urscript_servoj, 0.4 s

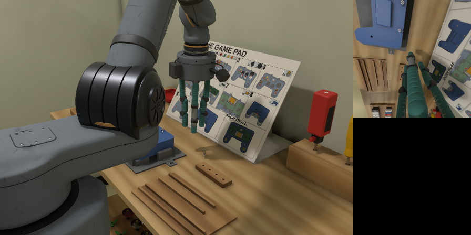R joints 20 -37 38 92 -15 58 -124, 596 64 97, 0 1 -100, 83 56 0, 38. Torso joints 695. Base. Camera -113 -379 486, 75 53 -41, 58 -82 0
servoj([0.3539, -0.6438, 0.6716, 1.6023, -0.2618, 1.0166, -2.1592])
rq_move(179)
set_torso([0.695])
set_base([0.000, 0.000, 0.0000])

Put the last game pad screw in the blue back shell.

servoj([0.3983, -0.6214, 0.7714, 1.6071, -0.2311, 0.8920, -2.1597])
set_base([0.000, 0.000, -0.0001])
